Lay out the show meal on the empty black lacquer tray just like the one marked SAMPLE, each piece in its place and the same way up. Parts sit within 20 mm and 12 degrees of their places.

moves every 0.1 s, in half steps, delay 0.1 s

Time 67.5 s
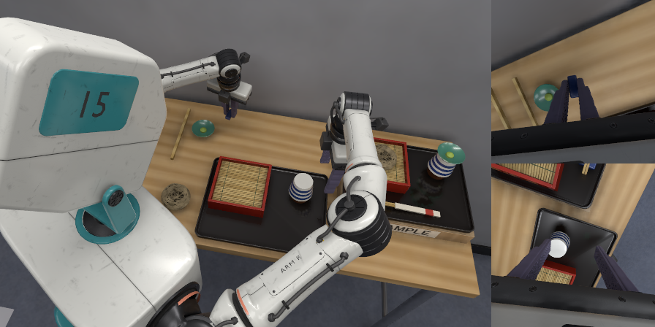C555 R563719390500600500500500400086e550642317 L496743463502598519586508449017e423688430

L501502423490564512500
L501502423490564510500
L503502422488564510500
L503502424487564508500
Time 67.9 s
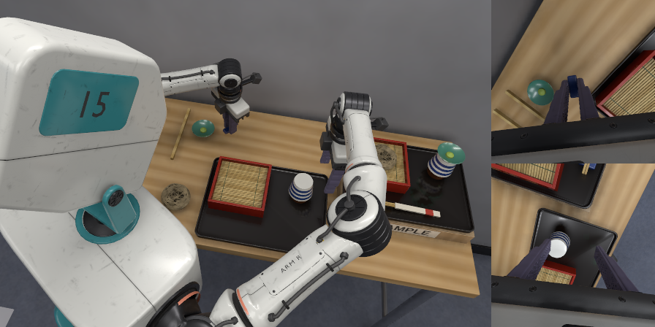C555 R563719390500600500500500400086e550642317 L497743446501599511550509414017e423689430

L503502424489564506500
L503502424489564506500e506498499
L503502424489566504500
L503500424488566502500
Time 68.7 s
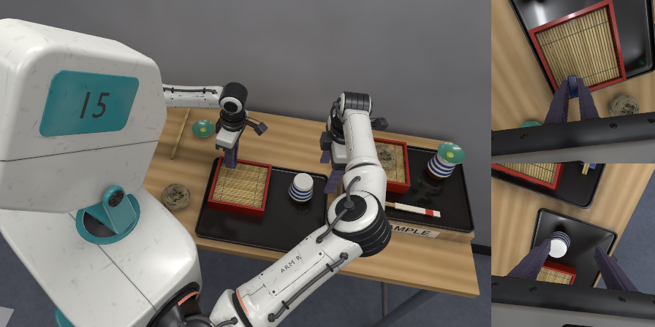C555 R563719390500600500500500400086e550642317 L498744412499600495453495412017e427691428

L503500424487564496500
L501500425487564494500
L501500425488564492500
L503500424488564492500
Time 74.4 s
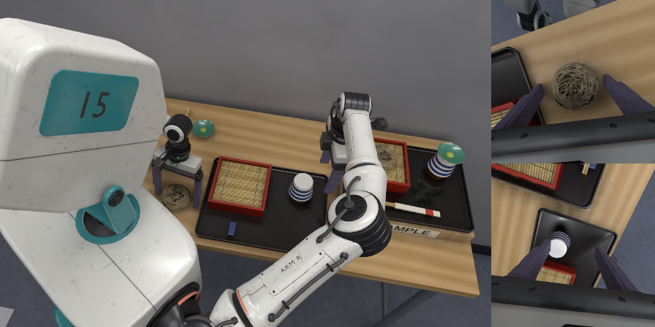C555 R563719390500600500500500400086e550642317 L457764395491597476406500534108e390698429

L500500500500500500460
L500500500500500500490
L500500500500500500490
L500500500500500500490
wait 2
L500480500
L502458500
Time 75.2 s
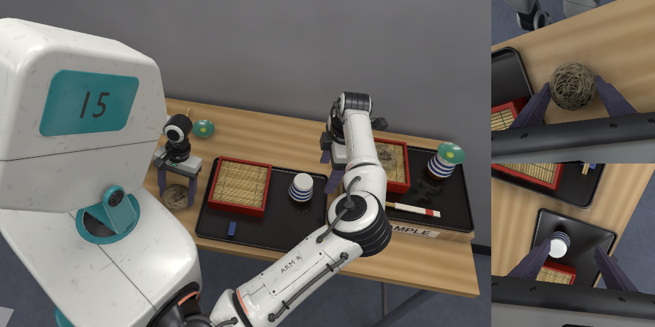C555 R563719390500600500500500400086e550642317 L457764395491597476406500534083e390698429

L509434503500496500500
L523420504500490500500
L557430511502478500500
L588450518502466500500
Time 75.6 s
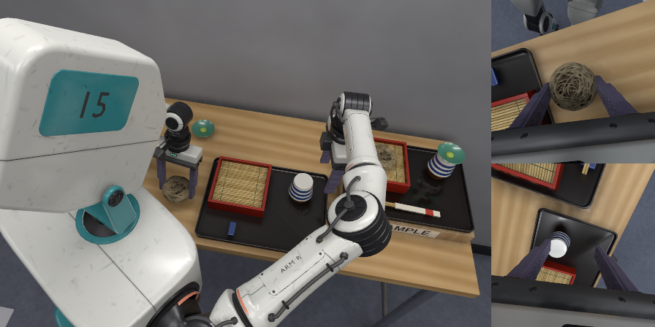C555 R563719390500600500500500400086e550642317 L459750396492597476405500531083e392694431

R500500500 L607470520502458500500
L613486523502454498500
L615490523500452498500
L613492523500452498500
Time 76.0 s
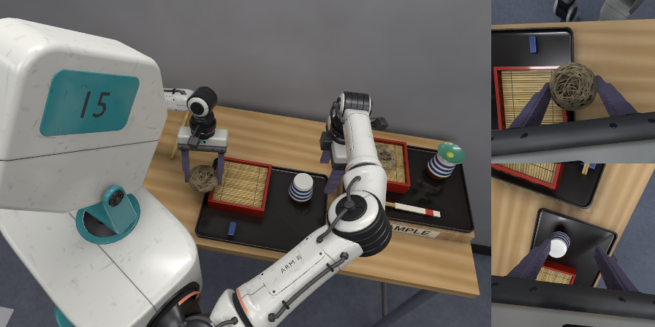C555 R563719390500600500500500400086e550642317 L484743401500597475400499496083e414693431

L601498521502458498500
L582506517499466496500
L550520510499480496500
L521528507502492498500
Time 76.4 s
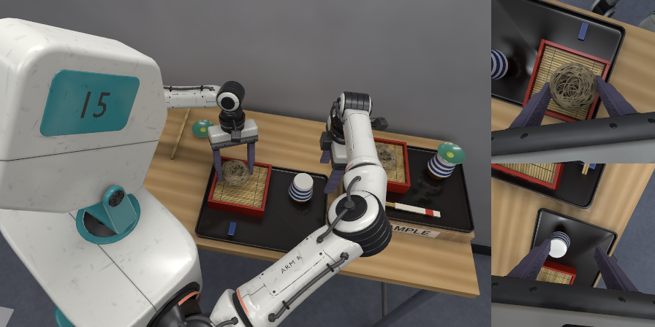C555 R563719390500600500500500400086e550642317 L505743405508596475405499468083e426693428

L505520503
L500506502
L500502500
hold
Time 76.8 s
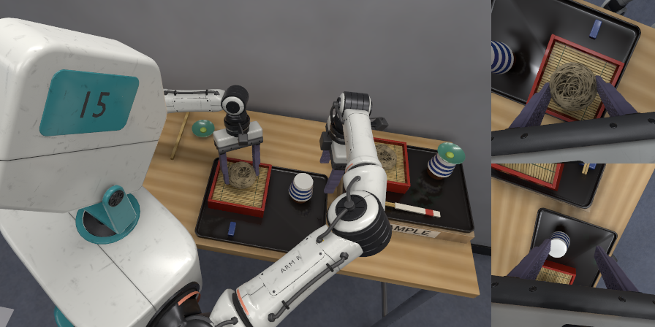C555 R563719390500600500500500400086e550642317 L506746405509597476406500466083e426694427

L500502500
L500512500
L500524500
L500528500
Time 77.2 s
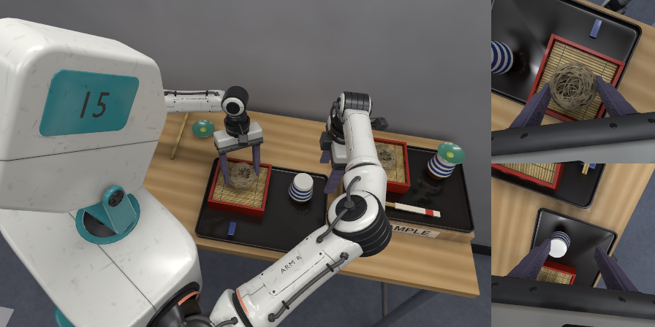C555 R563719390500600500500500400086e550642317 L506748405509597476406500466083e426696427

L498524500e496504501
L498518500500498500500
L500514500500498500519
L500508500
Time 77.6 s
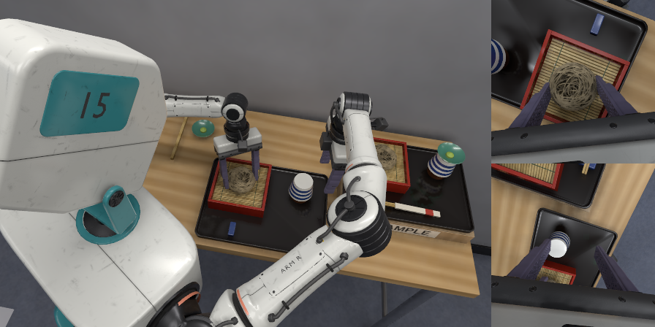C555 R563719390500600500500500400086e550642317 L506753405509597476406500466083e425697427

hold
hold
hold
hold
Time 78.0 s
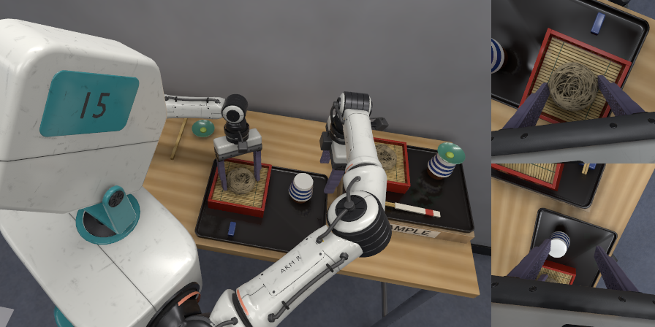C555 R563719390500600500500500400086e550642317 L506754405509597476406500465102e425697427

hold
hold
R516500485 L500482500
R535500466 L498460502500500500506
R554500448 L494442513504500501500
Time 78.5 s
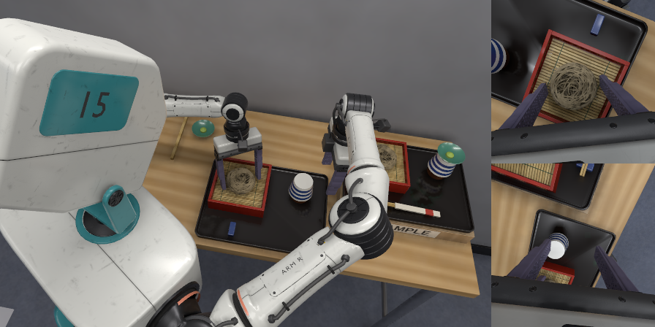C555 R566719386500600500500500400086e552642313 L506750405509597476406500465102e426695427

R569500438 L485436529509500503500
R577500428e527500443 L468462562517500507500
R582500423e523498441 L451496592528500511500
R577500428 L444516603531500513500
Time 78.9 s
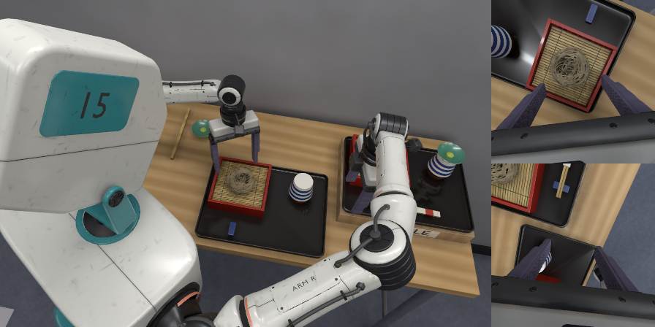C555 R581719373500600500500500400086e557642304 L501741415505599486406500465108e424690429

R568500436 L445522605530500511500
R552500451e516520465 L445526605532500511500
R535500468 L444526603533500513500
R517502483 L446524602533500513500
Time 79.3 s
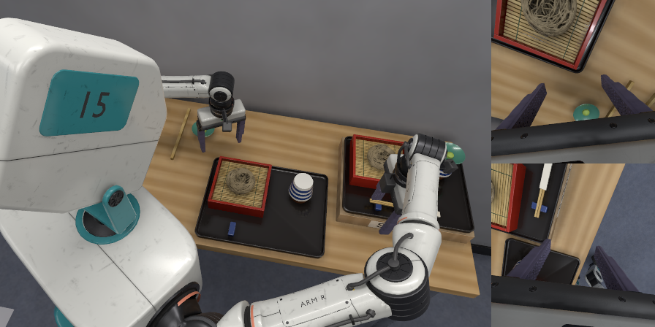C555 R594719361499600500500500400086e561644294 L488746439496599510406500465108e416687432

L448522602532500511500
R500500500 L453518591528502509500
L458516576524500508500
L469512556519500507500e484496503
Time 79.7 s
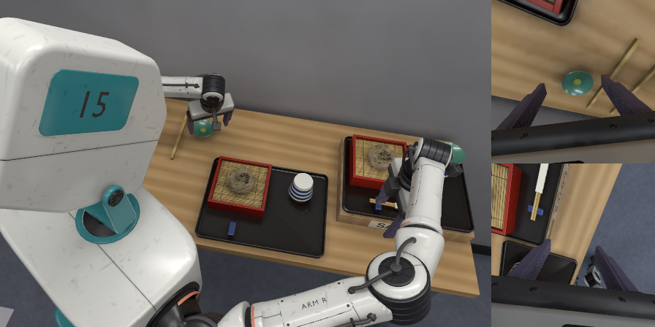C555 R596719359500600500500500400086e562645292 L477751460489594532406500466108e410686433

L478508540513500506500e490496502
L490502522507500503500e496498501
Le498498500
hold
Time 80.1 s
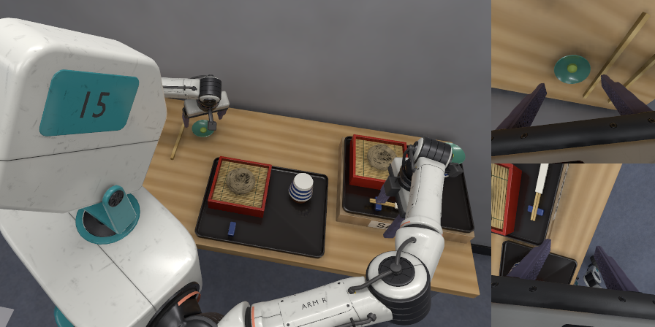C555 R596719359500600500500500400086e562645293 L473752467485591539406500466108e408686434

hold
L500518500
L498536500
L498540500
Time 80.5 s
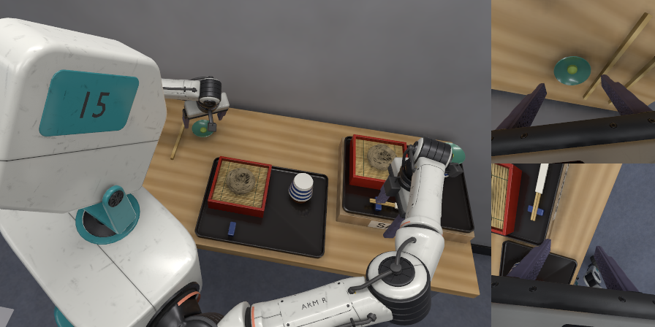C555 R596719359500600500500500400086e562645293 L473755467485591539406500466108e408686434

L498534500
L500528500
L500522500500500500460
L500514500500500500460
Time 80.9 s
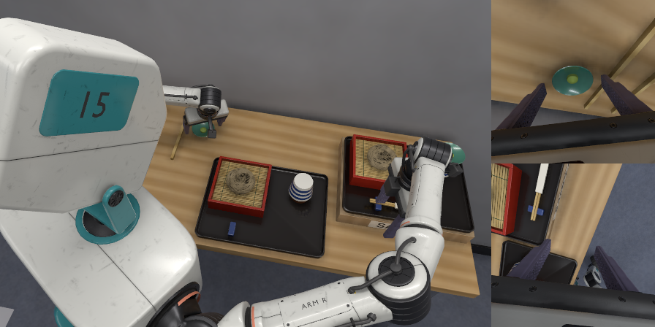C555 R596719359500600500500500400086e562645293 L472763467485591539406500466108e408690433

L500506500502500500460
L500502500502500500460
L500502500500500498460
L500500500500500498490
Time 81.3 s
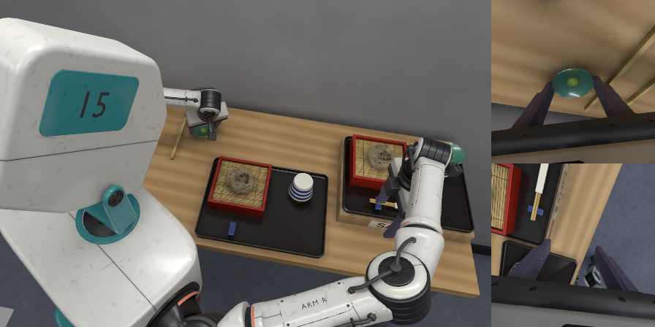C555 R596719359500600500500500400086e562645293 L472764467485590540406500466077e408690432

L500500500500500500490
L500502500500500500490
hold
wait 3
L500480500
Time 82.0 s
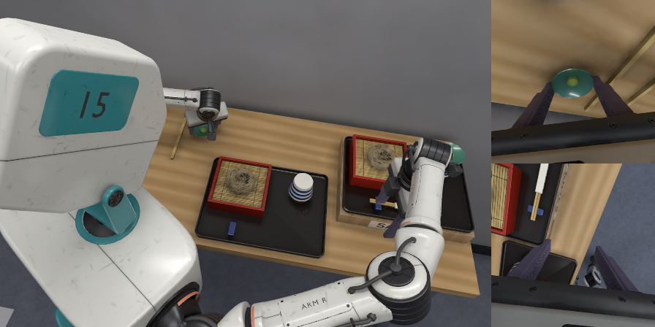C555 R596719359500600500500500400086e562645293 L472764467486591540406501466077e408690433

L505456495498504500500
L529442477494516501500
L553444456490532504500
L577452438488546502500
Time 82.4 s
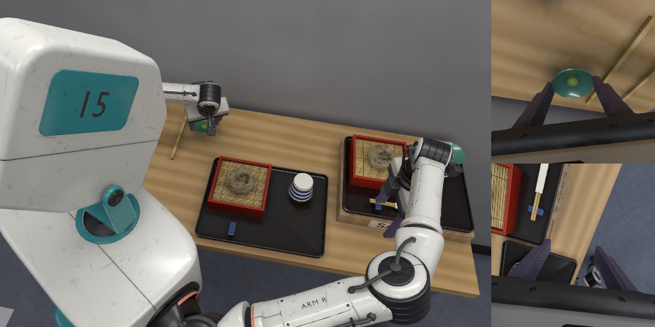C555 R596719359500600500500500400086e562645293 L477754464489592538403499474077e410686433

L589464424486554502500
L596468419486560500500e552478495
L598468419488560498500e551482491
L596468421491560497500e553488487
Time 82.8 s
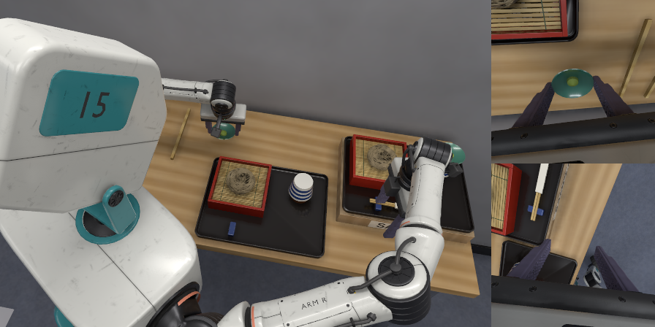C555 R596719359500600500500500400086e562645293 L494747449501595532401497511077e418683433

L594470421493560497500e554486485
L596470421497560494500
L596468419499560492500
L596466419501560492500
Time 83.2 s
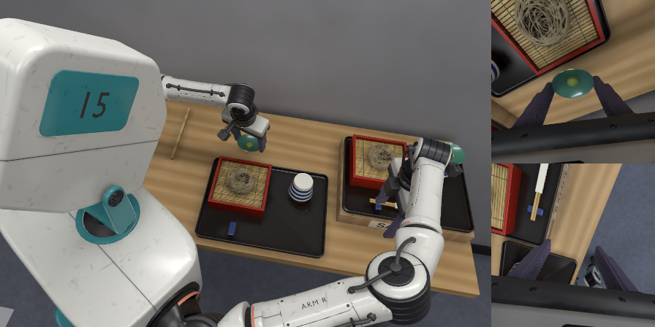C555 R596719359500600500500500400086e562645293 L515740431516596523417500555077e431680429

L596464421503562491500
L596466421504560489500
L594468421506558487500
L585478429508552486500
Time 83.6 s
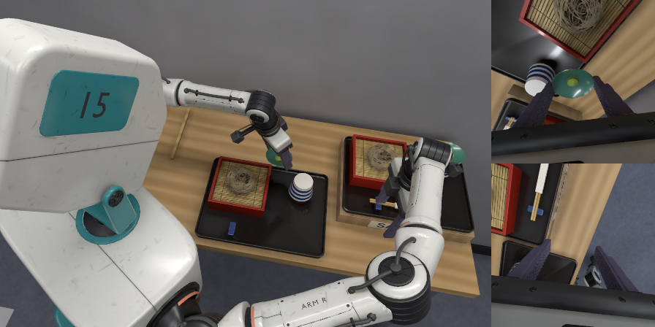C555 R596719359500600500500500400086e562645293 L537732413530594514451503587077e444678422

L571492439508544488500
L543512464507528491500
L516528487
L504522497500502498500
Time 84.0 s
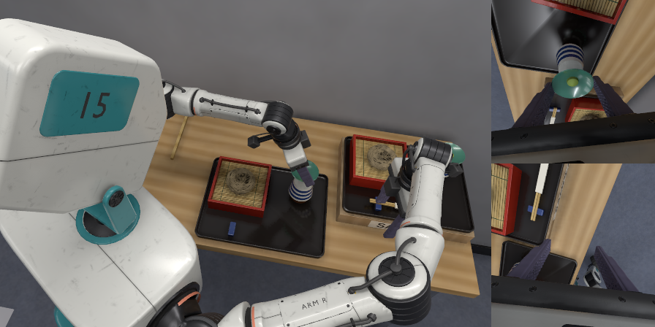C555 R596719359500600500500500400086e562645293 L552730400541591508481500598077e453678416

hold
hold
hold
L498512502
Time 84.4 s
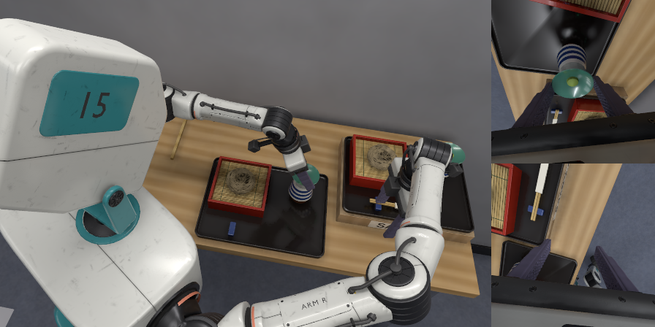C555 R596719359500600500500500400086e562645293 L553733400542591507482500598077e452679416

L498524502
L500526500
L500518500500500500521
L500510500
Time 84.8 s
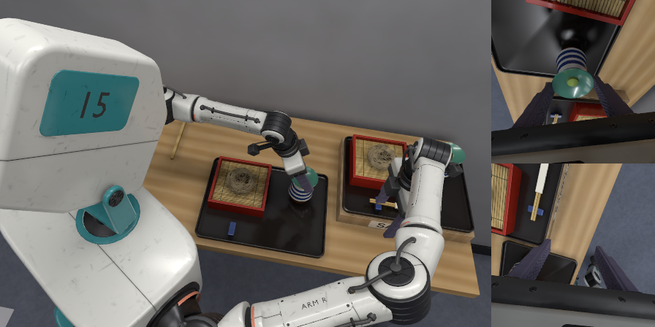C555 R596719359500600500500500400086e562645293 L553738400542591507482500598077e452682416

hold
hold
hold
hold
L500478500
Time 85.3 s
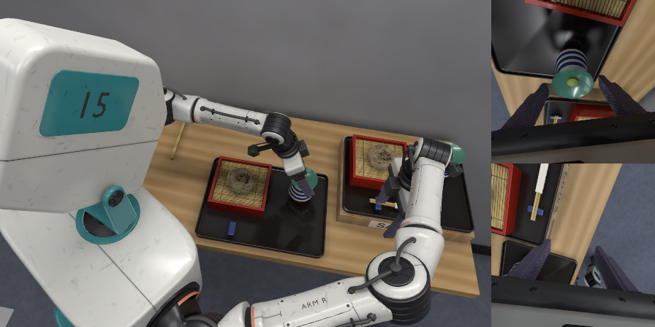C555 R596719359500600500500500400086e562645293 L553739400542591507482500598098e452682415

L494456501500500500460e501474506
L468448503494494503460e479472522
L436456507489488504460e458480538
L407482512483482507500
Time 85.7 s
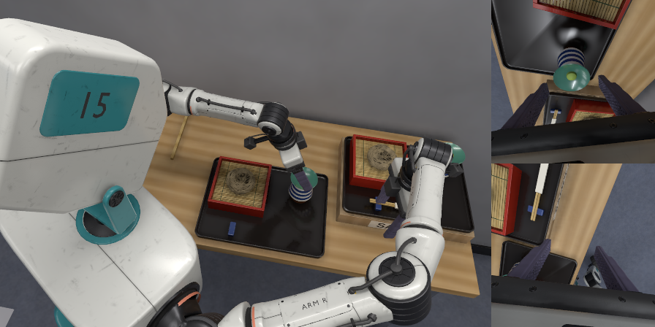C555 R596719359500600500500500400086e562645292 L545729401540591505478504597098e447677420

L385510513480478512500
L376522513478476512461
L374524513478474514500
L375524515480474514500
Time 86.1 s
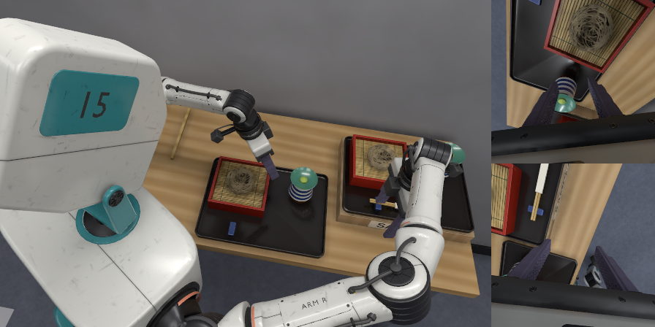C555 R596719359500600500500500400086e562645293 L519732404533594498460517590058e427681430

L376524513480476514500
L376524513480476516500
L374524513480476516500
L374522513480474516500
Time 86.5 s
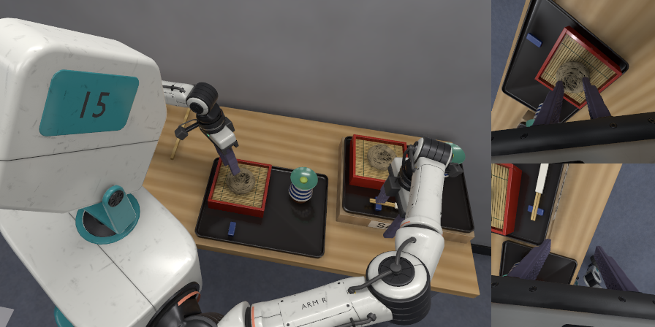C555 R596719359500600500500500400086e562645293 L492736407526596490442524578038e403684434

L374522513483474517500e388492495
L374522513483476517500e392486486
L374524513483476519500e395482479
L376522513483474519500
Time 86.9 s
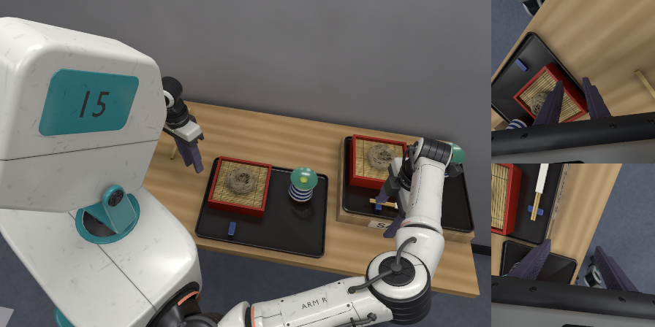C555 R596719359500600500500500400086e562645292 L464741410517597481426525562038e378682431

L376522513485474519500
L374520513485476519500
L374520513485476519500
L376520513487476520500
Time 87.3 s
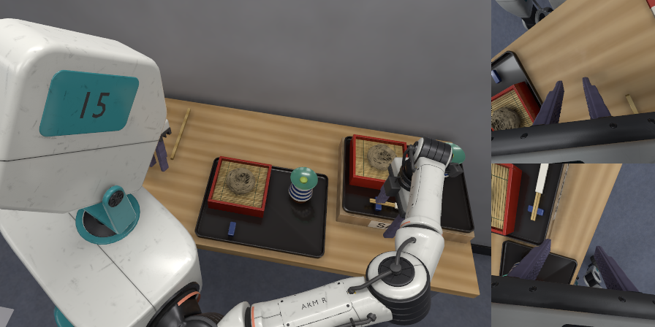C555 R596719359500600500500500400086e562645292 L437746413509596473412521543038e356675421

L376520513487476520500
L376520513487476520500
L379520514489476520500
L389518513491478520500
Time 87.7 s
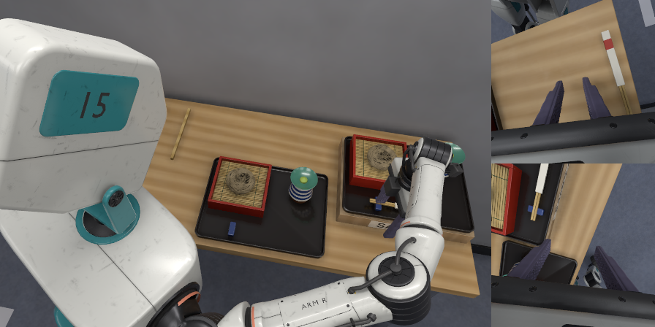C555 R596719359500600500500500400086e562645292 L409750416501594465403510524038e343666409

L402516510491480520500
L424512509494486515500
L448508507496492511500
L472504503499496506500
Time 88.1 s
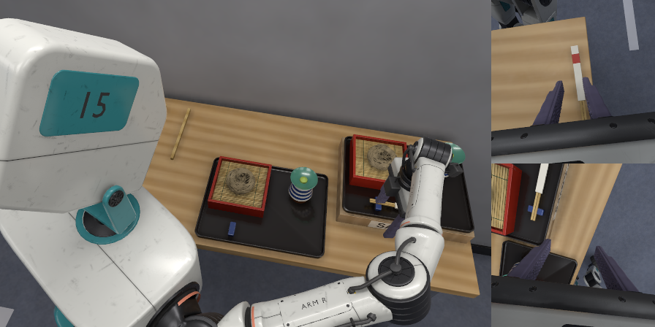C555 R596719359500600500500500400086e562645292 L393753417496592460401502513038e340662405

L492502501500498502500
L500500500
hold
L500502500
L502518502500504500500
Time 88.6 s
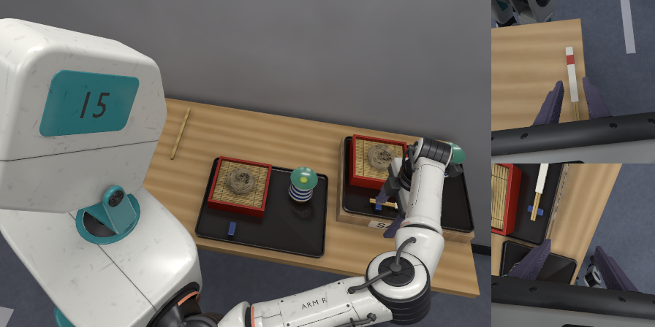C555 R596719359500600500500500400086e562645293 L391753418495591460401500511038e339661404

L504534501500506500500
L504538501
L502534502
L500528500
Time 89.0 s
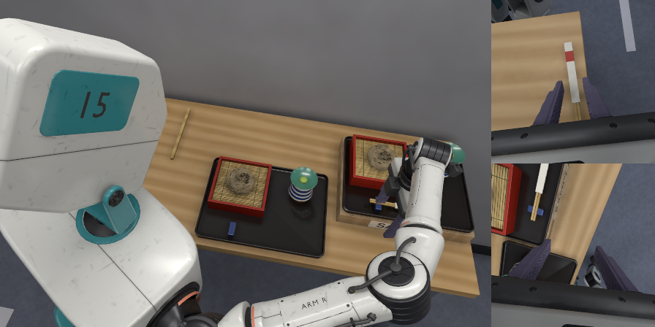C555 R596719359500600500500500400086e562645293 L392761418494591460401500514038e341664407

L500522498500500500462
L500514500
L500506502
hold
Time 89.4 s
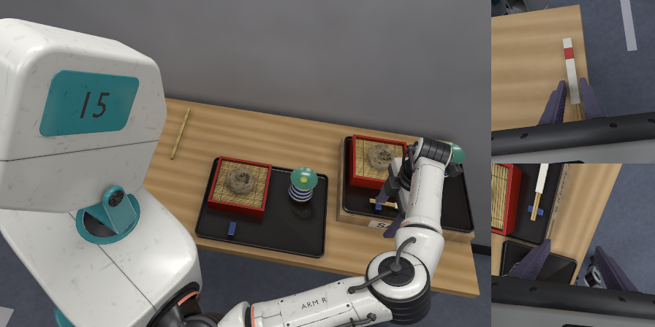C555 R596719359500600500500500400086e562645293 L392764418494591459401500514017e342665408

hold
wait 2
L500478500
L504452497
L523434490502492502500
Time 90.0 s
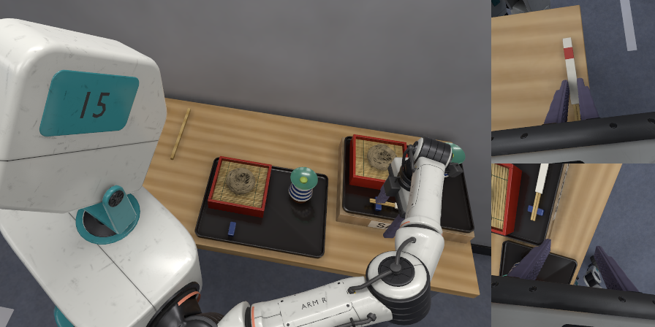C555 R596719359500600500500500400086e562645293 L392761418494591460401500514017e341663407

L547430480503484504500e490498490
L580452468507474503500e505514507
L606478458507464503500
L618490454507460503500
